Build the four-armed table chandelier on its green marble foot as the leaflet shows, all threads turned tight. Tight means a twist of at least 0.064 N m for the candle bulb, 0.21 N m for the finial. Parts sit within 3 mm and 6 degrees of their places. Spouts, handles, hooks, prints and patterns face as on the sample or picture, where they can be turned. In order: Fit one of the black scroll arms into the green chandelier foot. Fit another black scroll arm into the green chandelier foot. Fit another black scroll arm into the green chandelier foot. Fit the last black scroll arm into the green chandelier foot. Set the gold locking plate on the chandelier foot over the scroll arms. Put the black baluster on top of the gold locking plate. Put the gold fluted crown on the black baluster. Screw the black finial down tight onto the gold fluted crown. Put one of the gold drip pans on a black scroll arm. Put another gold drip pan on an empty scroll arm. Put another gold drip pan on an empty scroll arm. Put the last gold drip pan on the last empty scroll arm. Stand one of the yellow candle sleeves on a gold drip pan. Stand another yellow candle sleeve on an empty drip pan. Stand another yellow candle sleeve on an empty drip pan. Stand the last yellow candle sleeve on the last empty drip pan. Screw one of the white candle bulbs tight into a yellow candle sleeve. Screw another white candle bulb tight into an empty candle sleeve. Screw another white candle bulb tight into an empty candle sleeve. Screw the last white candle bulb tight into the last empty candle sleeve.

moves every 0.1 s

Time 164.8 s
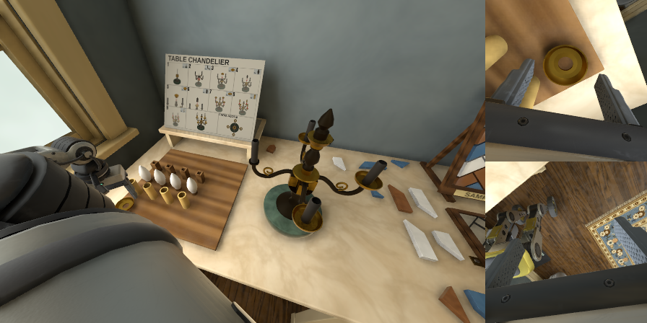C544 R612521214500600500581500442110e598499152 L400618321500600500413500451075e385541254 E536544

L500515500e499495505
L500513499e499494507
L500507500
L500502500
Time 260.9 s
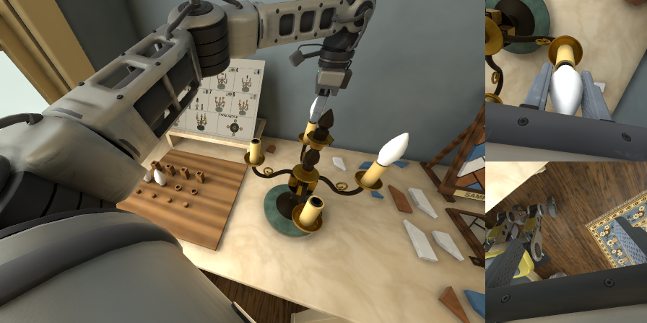C544 R612521214500600500581500442110e598499152 L552558355500600501539499592033e485511329 E536544

L500500500500551501500e499500499
L500500500500551501500
L500500500500551501500
L500500500500551501500
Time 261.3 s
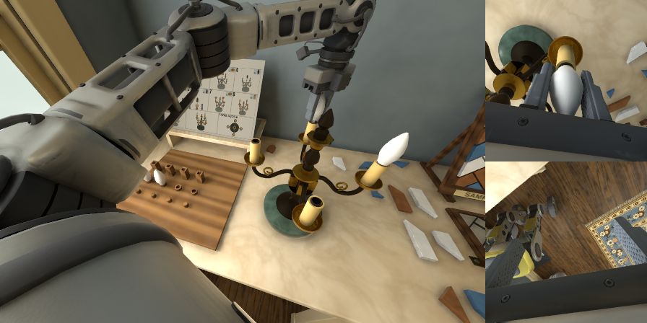C544 R612521214500600500581500442110e598499152 L552558355500600501593500537033e485511329 E536544

L500500500500550501500
L500500499500550501500
L499500500500551501500
L499500500500551502500
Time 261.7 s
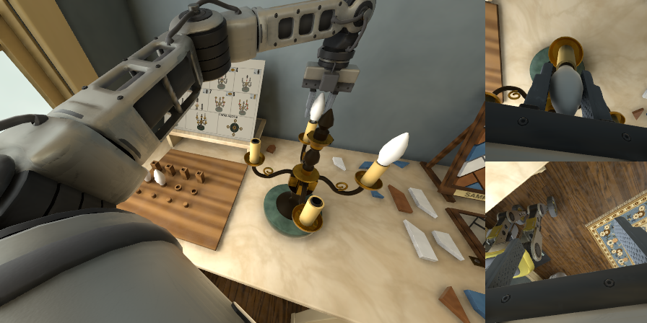C544 R612521214500600500581500442110e598499152 L552558355500600501592500462033e484513329 E536544

L499500500500551502500
L500501500500551501500
L500501500500551501500
L500500500500551500500
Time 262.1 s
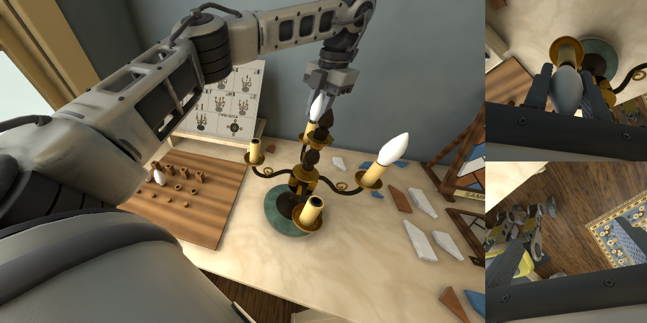C544 R612521214500600500581500442110e598499152 L552558355499600501539501408033e485514330 E536544

L500500500500551500500
L500500500501550500500
L500500500501550500500
L500501500500551501500
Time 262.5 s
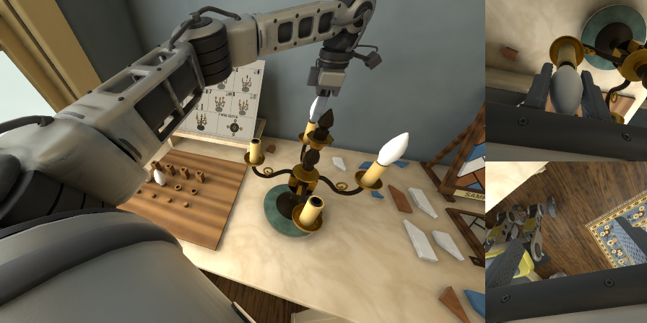C544 R612521214500600500581500442110e598499152 L552558355500600501464501407033e485515330 E536544

L500501500501551501500
L500500500501551500500
L500500500500551500500
L500500500500551501500
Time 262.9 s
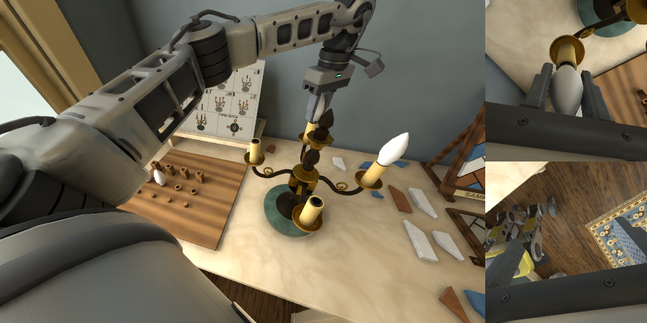C544 R612521214500600500581500442110e598499152 L552558355500600502409501460033e484516330 E536544

L500500500500551501500
L500500500500551501500
L500500500500550501500
L499500500500547502500
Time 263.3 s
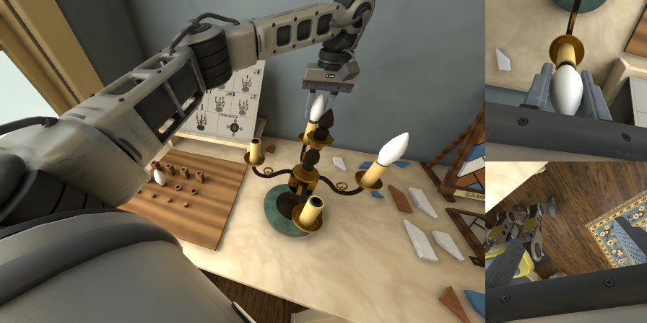C544 R612521214500600500581500442110e598499152 L552558355501600501406501535033e484517331 E536544

L499500500500529502500
L500500500500510501500
hold
hold
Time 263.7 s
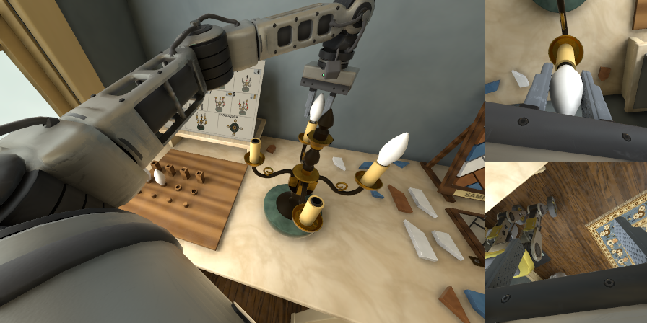C544 R612521214500600500581500442110e598499152 L552558355500600501419500558033e485517330 E536544

L500500500500489500510
L500500500500475500509e498496499
L500500500500462500500
L500500500500453499500
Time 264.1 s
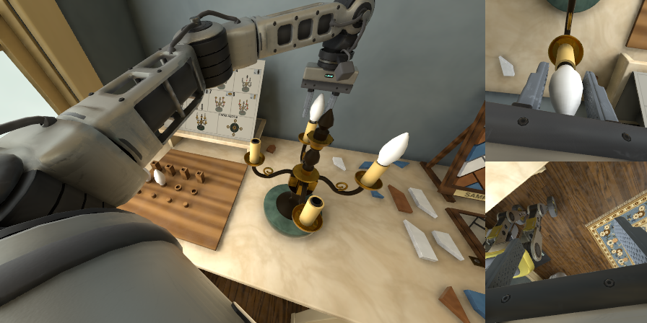C544 R612521214500600500581500442110e598499152 L552558355500600501404500527042e485516330 E536544

L500500500500449499500
L500500500500448500500
L500500500500448500500
L500500500500448500500
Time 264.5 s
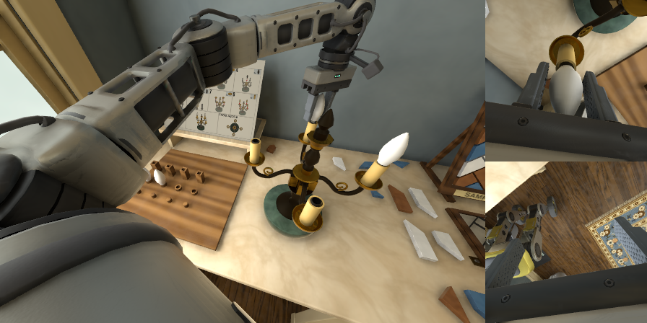C544 R612521214500600500581500442110e598499152 L552558355500600501413501451042e485516330 E536544

L500500500500447499500
L500500500500447499500
L500500500500448500500
L500500500500448500500
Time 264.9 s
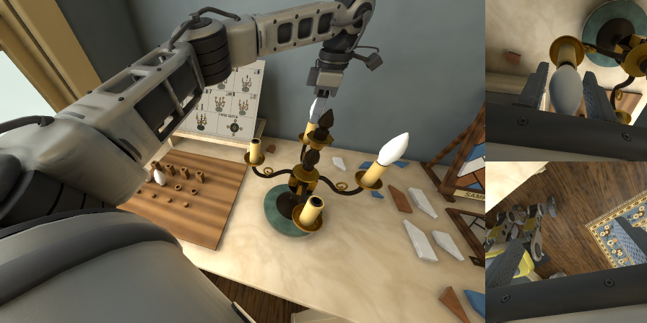C544 R612521214500600500581500442110e598499152 L552558355500600501475501403042e485515330 E536544

L500500500500448499500
L500500500500448499500
L500500500500448500500e500495498
L500500500500448500500
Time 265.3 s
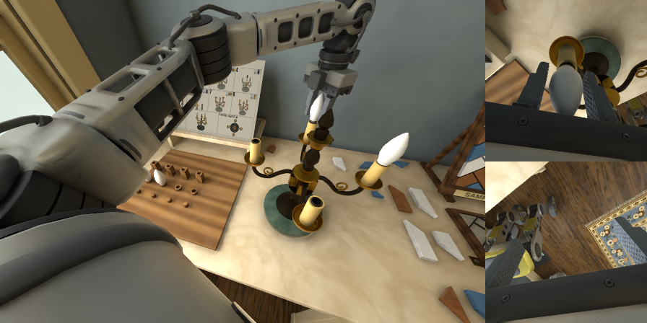C544 R612521214500600500581500442110e598499152 L552558355500600501543501410042e485514330 E536544

L500500500500448499500
L500500500500448499500
L500500500500447500500
L500500500500447500500
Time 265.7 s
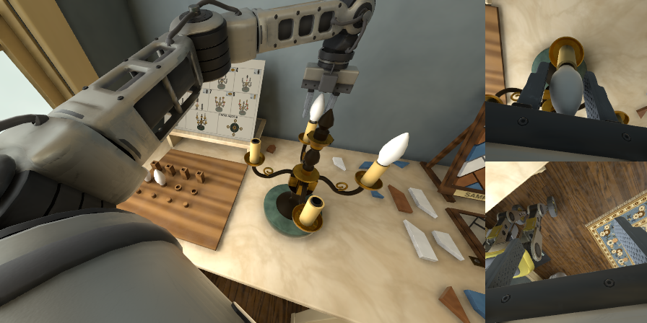C544 R612521214500600500581500442110e598499152 L552558355500600501597500478042e485513329 E536544

L500500500500448499500
L500500500500448499500
L500500500500448500500
L500500500500448500500
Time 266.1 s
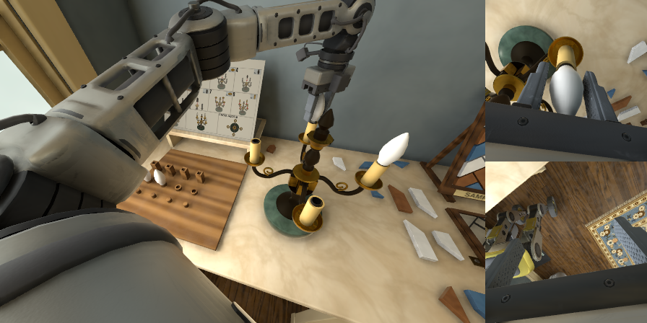C544 R612521214500600500581500442110e598499152 L552558355500600501584500554042e485512329 E536544

L500500500500448499500
L500500500500451499500
L500500500500470500500
L500500500500490500500
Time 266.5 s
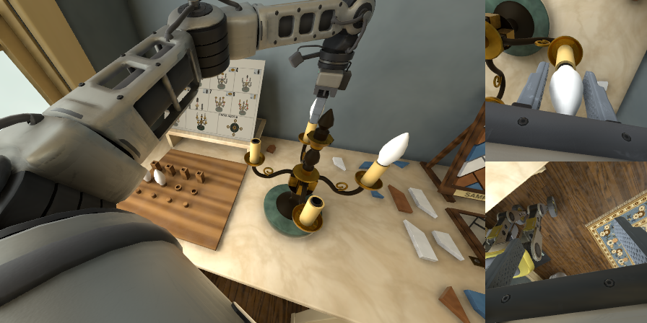C544 R612521214500600500581500442110e598499152 L552558355500600501534499594042e485511329 E536544

hold
hold
L500500500500512500486
L500500500500525500500e501498500
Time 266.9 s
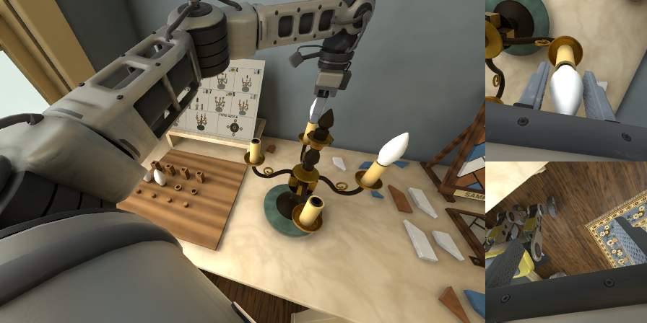C544 R612521214500600500581500442110e598499152 L552558355500600501539499592033e484511329 E536544

L500500500500538501500
L500500500500548501500
L500500500500552501495
L500500500500553501500
